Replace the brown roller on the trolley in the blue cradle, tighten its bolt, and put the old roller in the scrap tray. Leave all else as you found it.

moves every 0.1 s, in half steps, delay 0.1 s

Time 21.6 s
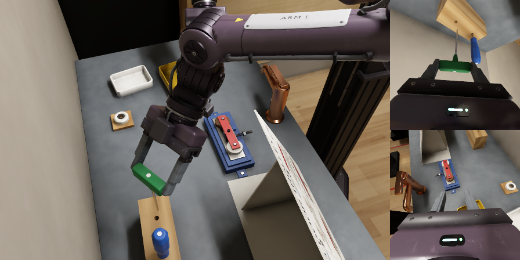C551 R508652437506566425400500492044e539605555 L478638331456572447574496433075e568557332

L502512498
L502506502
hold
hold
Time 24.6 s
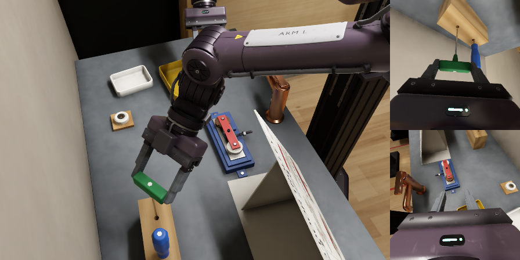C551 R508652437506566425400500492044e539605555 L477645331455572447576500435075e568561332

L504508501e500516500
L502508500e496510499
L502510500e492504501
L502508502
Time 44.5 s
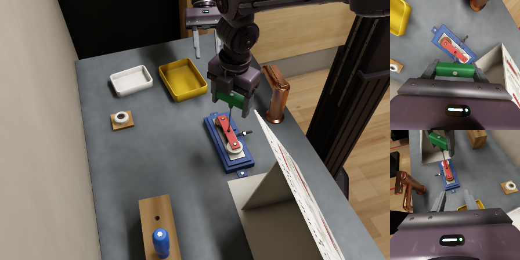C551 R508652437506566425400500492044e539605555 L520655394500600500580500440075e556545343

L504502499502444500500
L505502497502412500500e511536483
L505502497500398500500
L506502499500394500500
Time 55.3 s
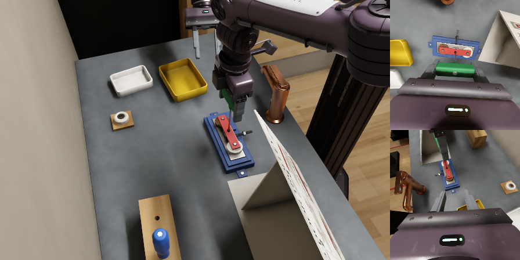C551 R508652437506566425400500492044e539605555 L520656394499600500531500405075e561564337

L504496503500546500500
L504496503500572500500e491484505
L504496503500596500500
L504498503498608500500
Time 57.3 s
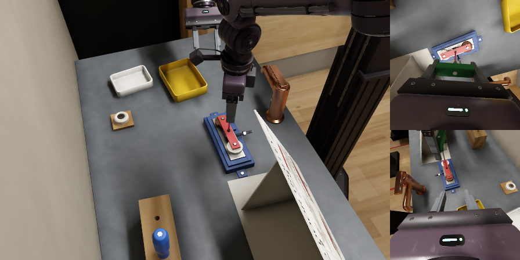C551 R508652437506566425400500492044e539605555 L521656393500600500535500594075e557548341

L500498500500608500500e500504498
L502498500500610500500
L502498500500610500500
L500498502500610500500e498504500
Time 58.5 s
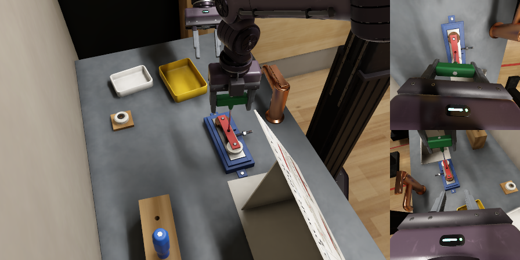C551 R508652437506566425400500492044e539605555 L521656393500600499598501518075e557551340

L504504501502388500500e503518496
L504504501502386500500
L504504501502386500500e505516495
L504504503502388500500e503510496
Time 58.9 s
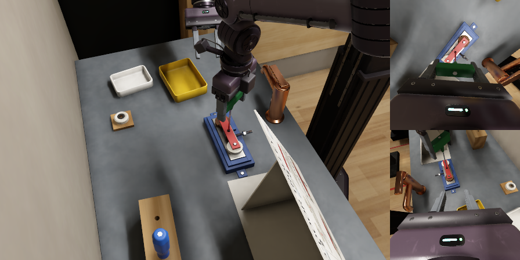C551 R508652437506566425400500492044e539606555 L521656393500600500544500590075e559555338

L504504503502388500500
L504504503502388500500
L504504503502386500500e500514500
L504504503502386500500
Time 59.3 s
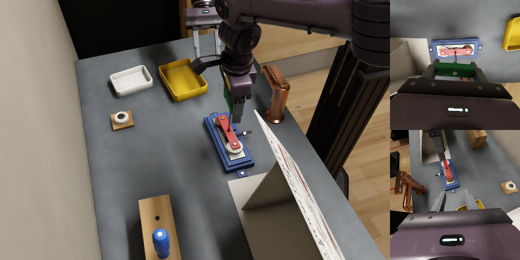C551 R508652437506566425400500492044e539606555 L521656393500600500473500596075e560557338

L502504502500388500500
L502504502502388500500
L502504502502388500500
L502504502502388500500e498510502
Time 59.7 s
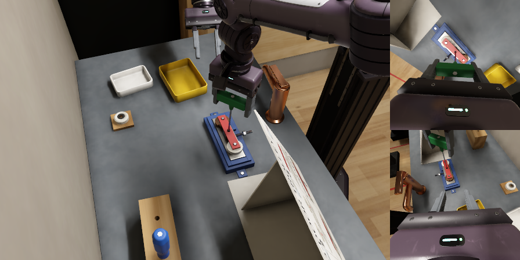C551 R508652437506566425400500492044e539605555 L521656394500600500406500535075e560562337

L500504502502386500500e493494503
L500504500502386500500
L500504500502388500500e500510500
L500504500502388500500e496502501
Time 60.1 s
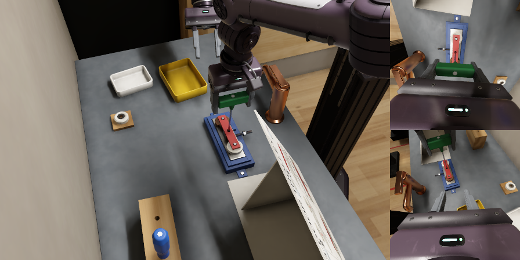C551 R508652437506566425400500492044e540605555 L521656394500600500407500464075e560561337

L500504500500388500500e493496503
L502504500500386500500
L502504498502386500500e502512498
L502504498502388500500
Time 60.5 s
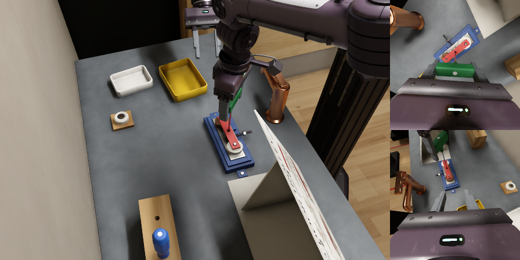C551 R508652437506566425400500492044e539606555 L521656394500600500474500403075e560562337

L502504498502396500500
L502504498502434500500
L502504498502474500500
hold
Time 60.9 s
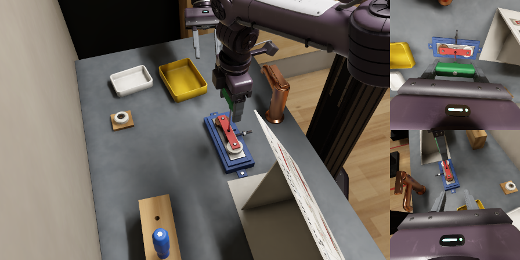C551 R508652437506566425400500492044e539606555 L520656394500600500532500405075e561564337

hold
L504500501500508500500
L504496503500522500500
L504496503500554500500e493488505
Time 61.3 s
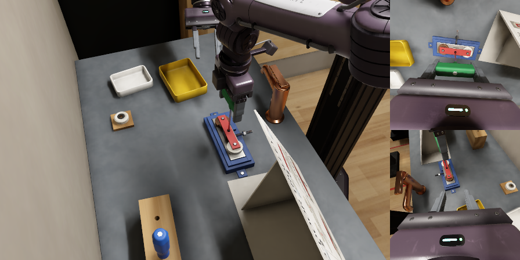C551 R508652437506566425400500492044e539606555 L520656394500600500528500404075e561564337

L504496503500586500500
L504496503498602500500
L506498501498608500500e491484507
L504498501500610500500
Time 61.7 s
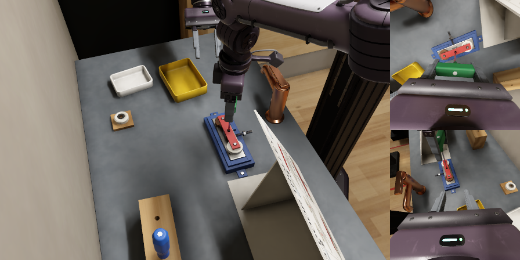C551 R508652437506566425400500492044e539605555 L521655394500600500474500403075e560562337

L504498501500608500500
L504498501498610500500e491484507
L504498501498610500500
L504498499500610500500
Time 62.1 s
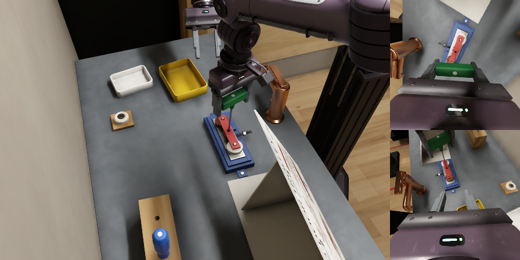C551 R508652437506566425400500492044e539605555 L521655394500600500411500454075e559558338

L504500499500610500500e497486504
L504500499500610500500
L504498499500610500500e493480509
L502498498500610500500
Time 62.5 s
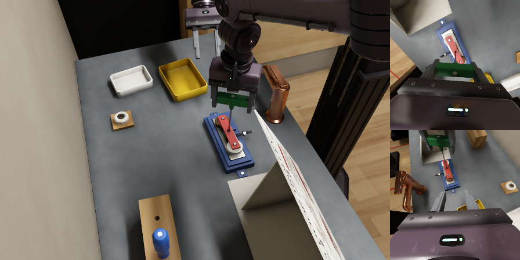C551 R508652437506566425400500492044e539606555 L521656394500600500411500545075e559554339

L502498498500610502500
L502498498500608502500
L502498498500610500500e495480507
L500498500500610500500
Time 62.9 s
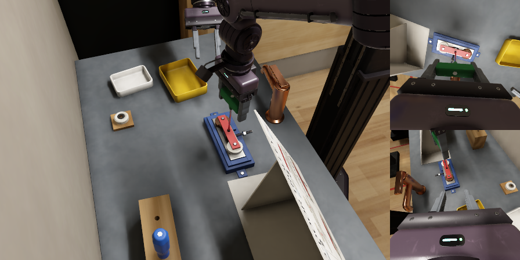C551 R508652437506566425400500492044e539606555 L522656393500600500473500596075e558550340

L500498500498610500500
L500498500500610502500e498502502
L500498500500604500500
L502502500500578500500
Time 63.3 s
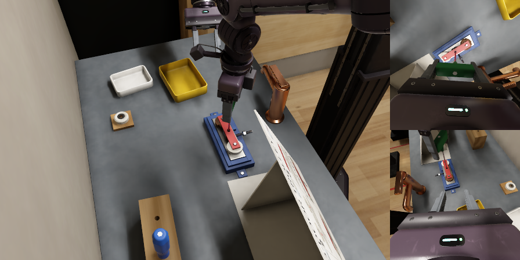C551 R508652437506566425400500492044e539605555 L521655393500600500553500585075e557548341

L502506500502542502500e500512500
L504504501502480500500e508528489
L504504501502424500500
L504504501502400500500
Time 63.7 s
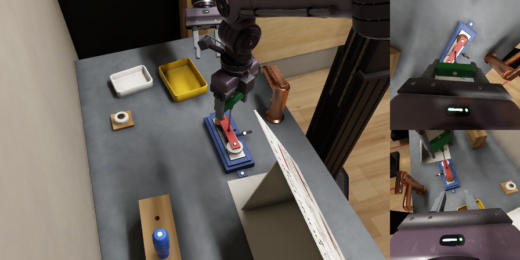C551 R508652437506566425400500492044e539606555 L521656393500600500561500579075e558552339

L504504501502394500500
L504504503502392500500
L504504503502392500500e498510502
L504504503502392500500
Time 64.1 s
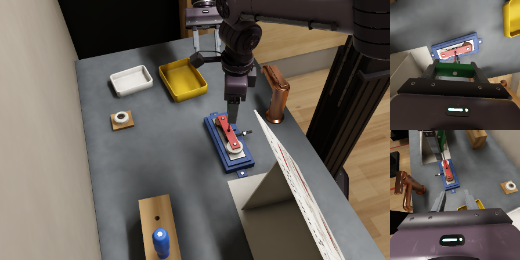C551 R508652437506566425400500492044e539605555 L521656393500600500487500599075e559555338

L502504502502392500500
L502504502502392500500e500516500
L502504502502392500500
L502504502500394500500
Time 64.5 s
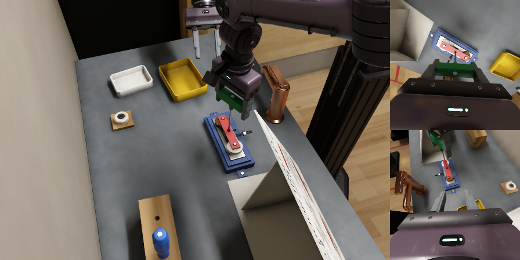C551 R508652437506566425400500492044e539606555 L522656394500600500427500568075e559557338

L502504502502394500500
Re500500498 L500504500502392500500e500514500
L500504500502392500500
L500504500502392500500
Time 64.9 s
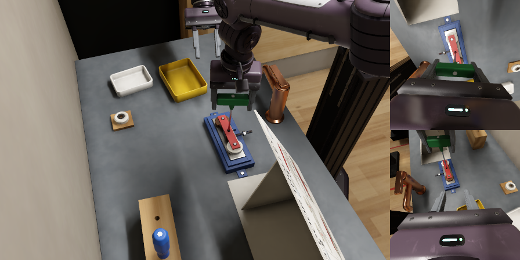C551 R508652437506566425400500492044e540606555 L521656394500600500401500486075e560561337

L500504500502392500500e496500501
L500504500500392500500
L500504500500392500500e496504501
L502504498502392500500
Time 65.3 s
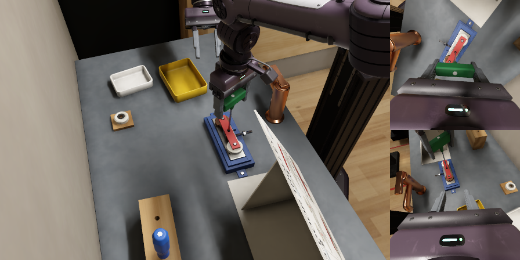C551 R508652437506566425400500492044e540606555 L521656394500600500441500419075e559561338

L502504498502394500500
L502504498502394500500e500514502
L502504498502400500500
L502504498500436500500
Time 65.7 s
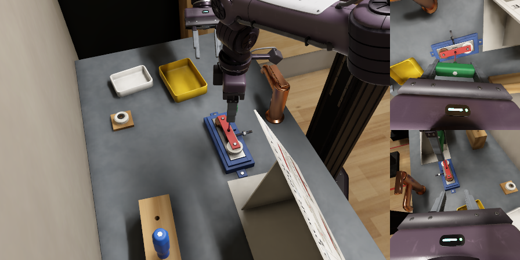C551 R508652437506566425400500492044e540606555 L520656394500600500515500401075e561564337

L502504500500476500500
hold
hold
L504500501500508500500
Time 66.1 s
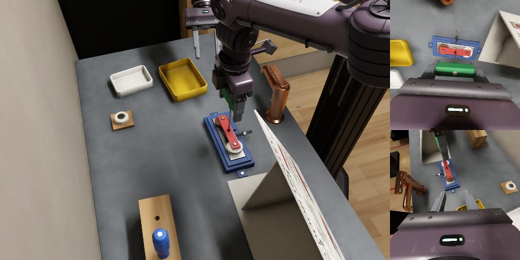C551 R508652437506566425400500492044e540606555 L520656394500600500533500405075e560564337

L504496501500522500500e495490503
L504496501500554500500e495470503
L504496503500584500500
L504496503500602500500e493480505
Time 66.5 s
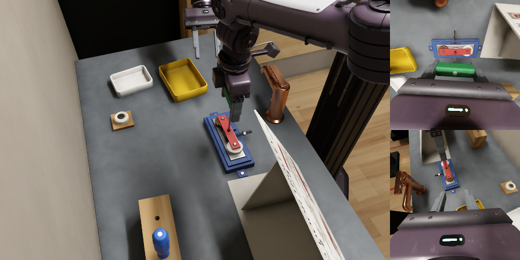C551 R508652437506566425400500492044e540605555 L520656394500600500512500401075e560561337

L504498501500608500500
L504498501500610500500e493480507
L506498501498610500500
L504498501498610500500
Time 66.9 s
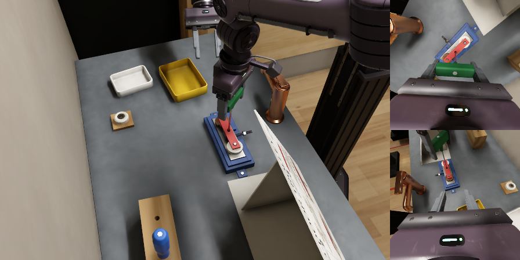C551 R508652437506566425400500492044e540606555 L521655394500600500429500429075e559556338

L504498499498610500500
L504498499500608500500
L504498499500608500500
L504500499500610500500
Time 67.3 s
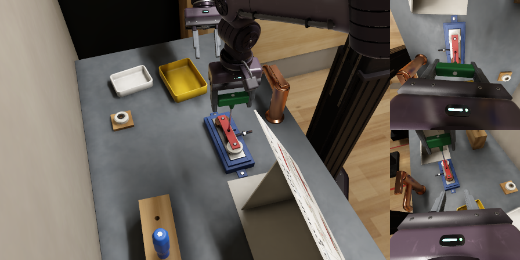C551 R508652437506566425400500492044e540606555 L521655394500600500400500494075e558554339

L504500499500610500500
L502498498500610502500e495482507
L502498498500610502500
L502498498498610500500
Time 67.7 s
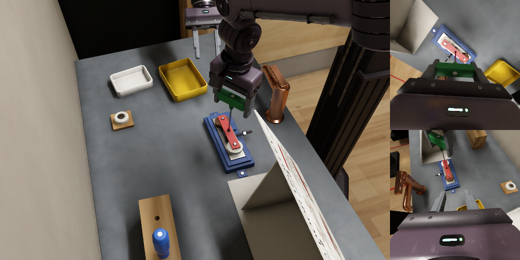C551 R508652437506566425400500492044e540605555 L521655394500600500428500570075e558551339

L502498500498610500500e493480509
L500498498500610500500
L500498498500610500500e500504500
L500498500500610500500
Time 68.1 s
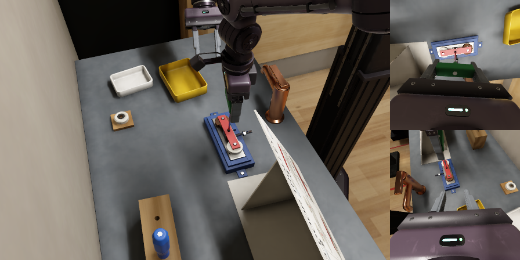C551 R508652437506566425400500492044e540606555 L521655393500600500504500600075e557547341

L502500500500604500500
L502502500500580500500e498498502
L502504500500542500500e501516496
L502504500502480500500e505532491
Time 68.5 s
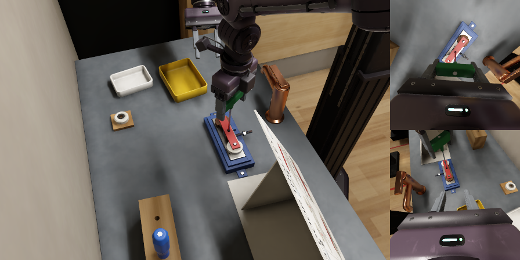C551 R508652437506566425400500492044e540606555 L521656393500600500570500571075e557548341

L504504501502424500500
L504504501502398500500
L504504501502394500500
L504504503502392500500
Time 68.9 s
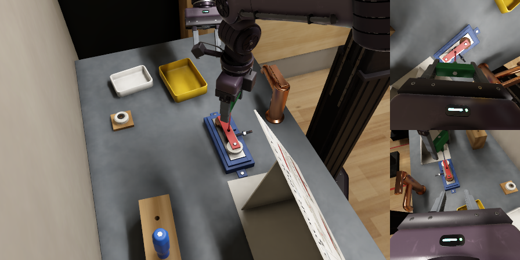C551 R508652437506566425400500492044e539606555 L521656393500600500527500596075e559554338

L504504503500392500500e498510500
L504504503500392500500e493502505
L504504503502392500500
L502504502502394500500
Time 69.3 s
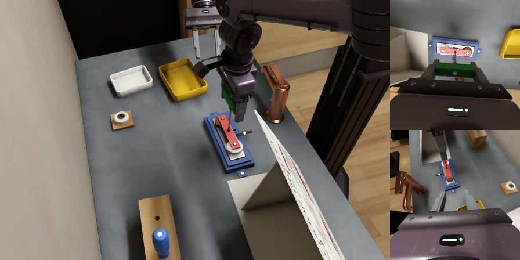C551 R508652437506566425400500492044e540606555 L522656394500600500450500586075e559556338

L502504502502394500500
L502504502502392500500e500514500
L502504502502392500500
L500504502502392500500
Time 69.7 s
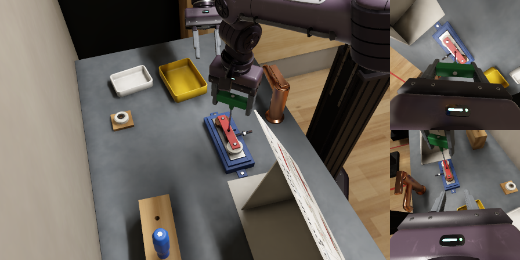C551 R508652437506566425400500492044e540605555 L521656394500600500403500525075e560559337

L500504500502392500500
L500504500502392500500e498510500
Re497504495 L500504500502392500500e493492505
L500504500500394500500
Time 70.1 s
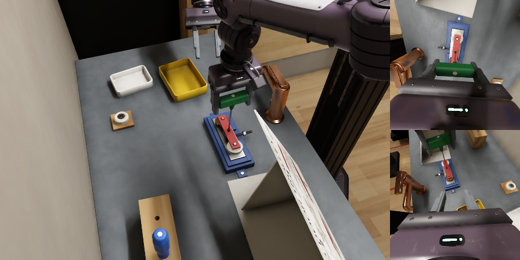C551 R508652437506566425400500492044e540606555 L521656394500600500410500457075e560561337

L500504500500394500500
L500504498502392500500e502514498
L502504498502392500500
L502504498502392500500
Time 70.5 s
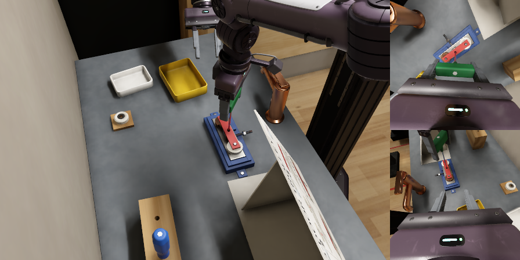C551 R508652437506566425400500492044e540606555 L520656394500600500476500403075e560562337

L502504498500400500500
L502504498500436500500e500508500
hold
L502504500500494500500
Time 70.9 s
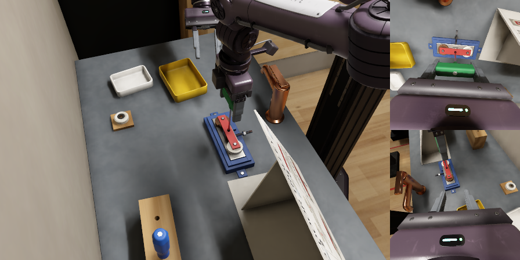C551 R508652437506566425400500492044e540606555 L520656394500600500532500405075e561564337

hold
hold
L504500501502508500500
L504496501502522500500e496480501
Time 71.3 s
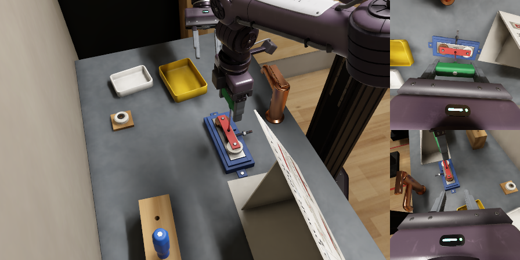C551 R508652437506566425400500492044e540606555 L520656394500600500532500405075e561564337

L504496501500554500500e491470507
L504496503500586500500
L504496503500602500500e493480505
L504498501498608500500
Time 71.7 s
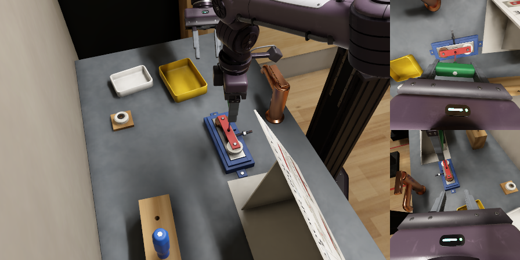C551 R508652437506566425400500492044e540606555 L520655394500600500494500400075e560560337

L506498501498610500500
L506498501500608500500
L504498501500608500500e495484505
L504500499500610500500
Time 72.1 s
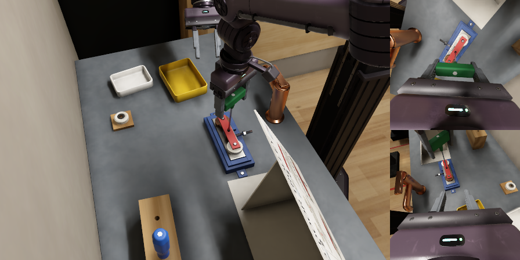C551 R508652437506566425400500492044e540606555 L521655394500600500417500445075e559556338

L504498499498612500500
L504498499498610500500
L504498499498610500500
L504498499500610500500
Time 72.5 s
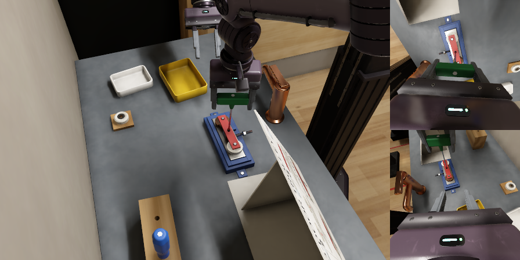C551 R508652437506566425400500492044e540606555 L521655394500600500401500515075e558554339

L502498498500610500500e495482505
L502500498500610500500
L502500498500610500500
L502498498500610500500e495480509
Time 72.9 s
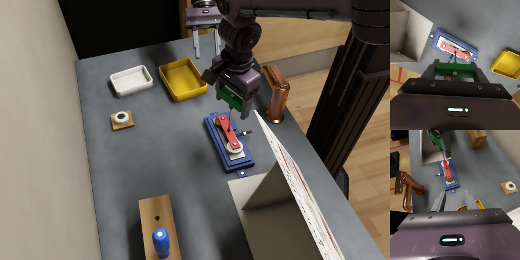C551 R508652437506566425400500492044e540606555 L521655393500600500454500589075e558550340

L502498498500610502500e495488509
L500498500500610502500e500504500
L500498500500608500500e500508498
L500498500500604500500
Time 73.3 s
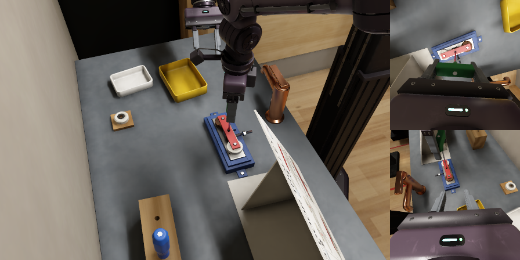C551 R508652437506566425400500492044e540606555 L521655393500600500525500597075e558548340

L500502500500580500500
L502506500500542500500e496512501
L502504500500480500500e504528490
L504504501502424500500
